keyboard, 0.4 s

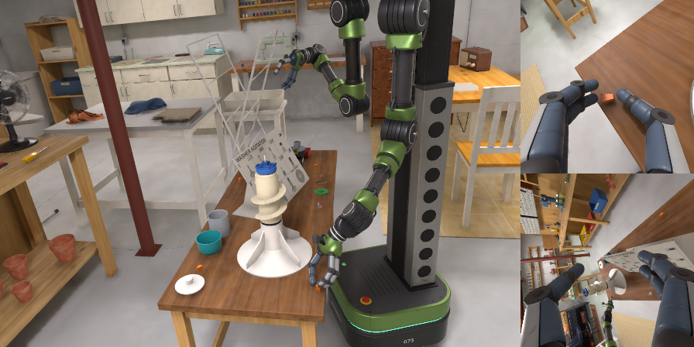R 56 355 1836, -71 56 -42, 34 80 50, 78, tips 0 -42 145, 12 51 147, -12 54 147. L 99 822 993, -43 67 -61, -60 30 74, 25, tips 0 22 145, 12 -20 146, -12 -20 146. Base. Camera 852, -4 41 91, 100 10 0

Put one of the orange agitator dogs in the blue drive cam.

L> f2 x1 thumb 0 -2 0 middle 0 2 0
